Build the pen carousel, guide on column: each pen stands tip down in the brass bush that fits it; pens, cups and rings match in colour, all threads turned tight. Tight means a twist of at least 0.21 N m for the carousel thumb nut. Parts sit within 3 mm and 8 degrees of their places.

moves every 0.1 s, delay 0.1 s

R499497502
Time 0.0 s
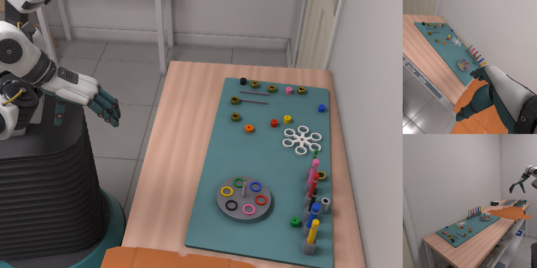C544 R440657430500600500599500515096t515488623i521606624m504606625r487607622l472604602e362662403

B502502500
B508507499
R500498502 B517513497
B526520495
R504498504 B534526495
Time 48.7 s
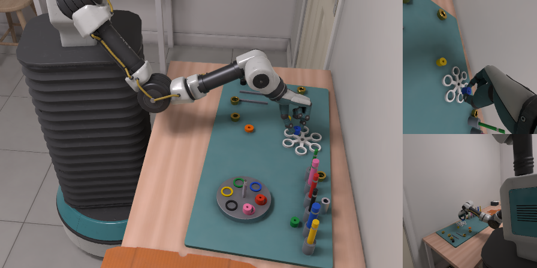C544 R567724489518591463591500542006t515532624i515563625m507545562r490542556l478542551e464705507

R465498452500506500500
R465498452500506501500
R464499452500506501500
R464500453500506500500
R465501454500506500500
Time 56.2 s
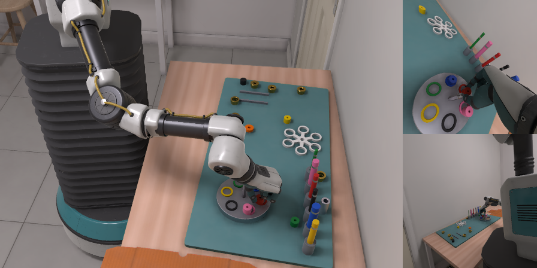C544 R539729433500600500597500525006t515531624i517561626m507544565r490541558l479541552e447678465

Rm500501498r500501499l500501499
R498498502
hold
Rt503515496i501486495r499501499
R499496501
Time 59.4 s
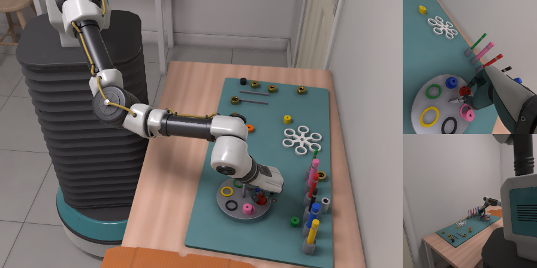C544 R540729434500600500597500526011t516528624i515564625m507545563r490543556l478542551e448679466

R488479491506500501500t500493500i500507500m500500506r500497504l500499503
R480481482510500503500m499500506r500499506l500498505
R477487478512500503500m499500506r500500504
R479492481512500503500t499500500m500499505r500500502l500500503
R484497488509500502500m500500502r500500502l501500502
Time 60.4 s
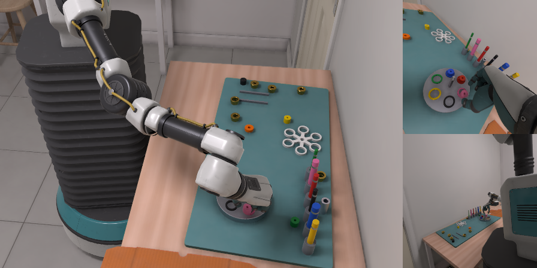C544 R530722425495598520597500526022t515521624i515573625m506544574r490540566l478539560e456669464

hold
hold
R497497503
R496497504
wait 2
R498498502
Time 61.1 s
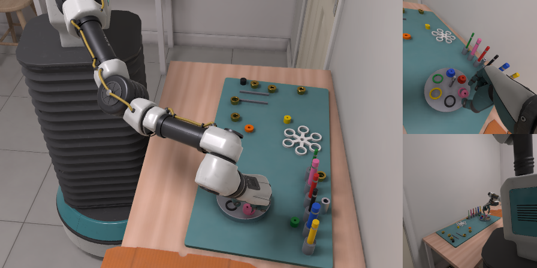C544 R530722425495598520597500526022t515521624i515573625m506544574r490540566l478539560e454670464

hold
R499502502t500505500i499495500
R499509502
R499514502t500504500i500495500
R498513502t500504500i500494500
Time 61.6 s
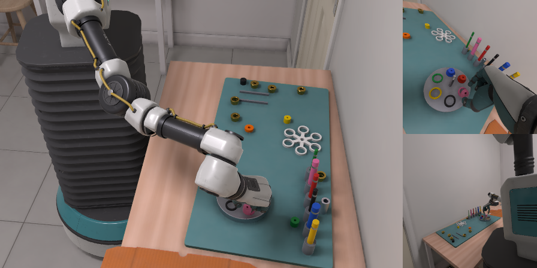C544 R530726425495598520597500526016t515525624i515568626m506544574r490540566l478539560e457670465

R498508503i500494500
R497504502t500504500i500494500
Rt500504500i501494500
Rt500501500i500498500
Rt500503499i501495498r500500499
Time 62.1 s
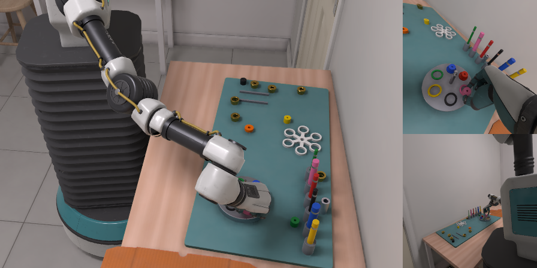C544 R530729425495598520597500526009t515529624i515562626m506544574r490540566l478539560e459670467

Rt501508498i502491497m500500497r500500497l501500498
Rt501510497i502489496
Rt501511497m500500497r500500497l501500497
Rt501511497m500500497r500500497
Ri501490497m500500497r500500497l501500498
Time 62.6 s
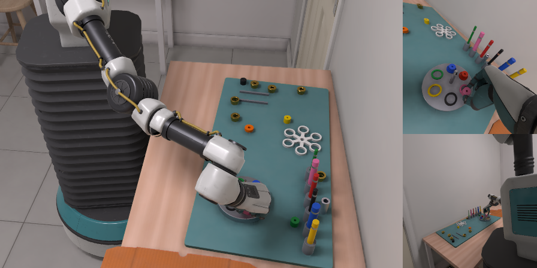C544 R530729425495598520597500526008t515529624i516560625m506544570r490540562l479539556e459670467

Rt501511497m500500497r500500497l500500498
hold
Rm500500497r500501497l500500498
R497496503t501506499i501493498m500500497l500501498
R498494503i501494498m500500497
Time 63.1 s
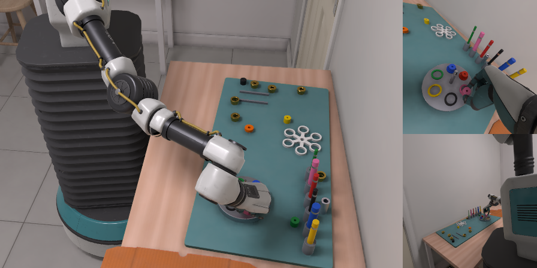C544 R530729425495598520597500526008t515530624i516560625m506544567r490541558l479540554e459670467

R499494505r499502499l500501499
R502495508
R502497509
R501497507
hold
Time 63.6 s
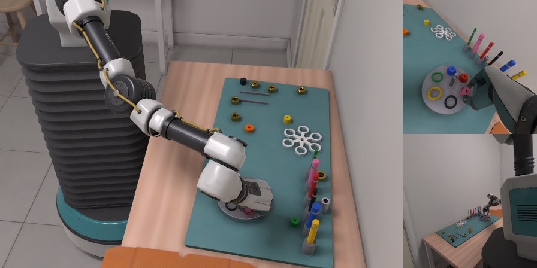C544 R532728426495598520597500526008t516529624i516560625m506544564r490542557l478541552e458671466

hold
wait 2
R498498501
R499499500
R499500501
R499500502
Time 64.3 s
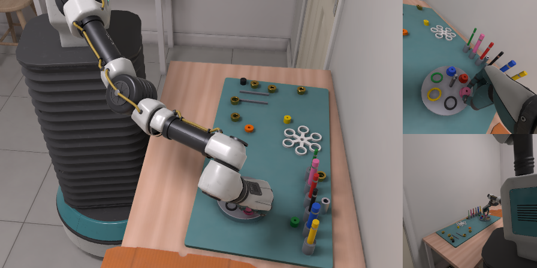C544 R532729426495598521597500526008t516529624i516560625m506544564r490542557l478541552e461670468

R498500502
R499500503
R498501503
hold
R497499503
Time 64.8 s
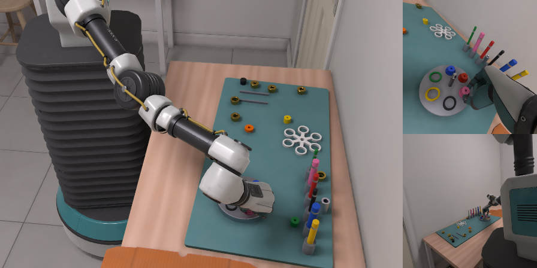C544 R533730426495598520597500526007t516530624i516559625m506544564r490542557l478541552e464667469

hold
hold
R497498504
hold
hold
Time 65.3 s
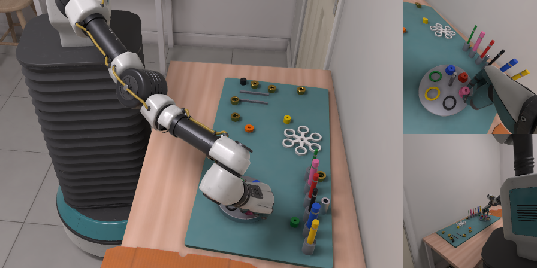C544 R533730426495598520597500526007t516530624i516559625m506544564r490542557l478541552e465667469

R497497504t500504499i501497499m500500501r500500501
R497496503t500501500i500499500m500500501r500500501
Rt500499500i500501500m500500499r500500499
R497493503t500497500i499503500m500500499r500500499
R497484504t500495500i499505500
